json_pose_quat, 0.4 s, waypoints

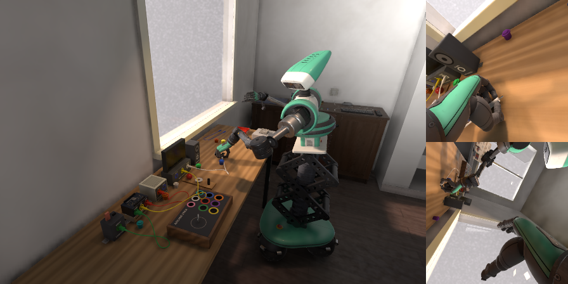R 514 -215 295, 85 51 -13, -44 82 35, 96, tips 15 -12 123, 21 106 124, 4 106 125, -13 107 122, -28 104 102. L 504 233 -4, 0 -1 -100, -90 -43 1, 1, tips 17 -35 106, 18 -60 107, 6 -43 74, -10 -40 66, -21 -39 60. Base. Camera -35 1515 746, 39 -82 -41, -90 -43 0
{"right": {"position": [0.514, -0.215, 0.295], "rotation": [0.591, -0.069, 0.750, 0.288], "gripper": 0.096, "thumb": [0.015, -0.012, 0.123], "index": [0.021, 0.106, 0.124], "middle": [0.004, 0.106, 0.125], "ring": [-0.013, 0.107, 0.122], "little": [-0.028, 0.104, 0.102]}, "left": {"position": [0.504, 0.233, -0.004], "rotation": [0.007, 0.846, -0.533, 0.002], "gripper": 0.001, "thumb": [0.017, -0.035, 0.106], "index": [0.018, -0.060, 0.107], "middle": [0.006, -0.043, 0.074], "ring": [-0.010, -0.040, 0.066], "little": [-0.021, -0.039, 0.060]}, "base": [0.000, 0.000, 0.000]}

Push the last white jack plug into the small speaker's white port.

{"left": {"position": [0.504, 0.229, -0.003], "rotation": [0.008, 0.846, -0.533, -0.001], "thumb": [0.018, -0.037, 0.104], "index": [0.019, -0.056, 0.107], "middle": [0.006, -0.043, 0.072], "ring": [-0.010, -0.040, 0.064], "little": [-0.021, -0.040, 0.058]}}
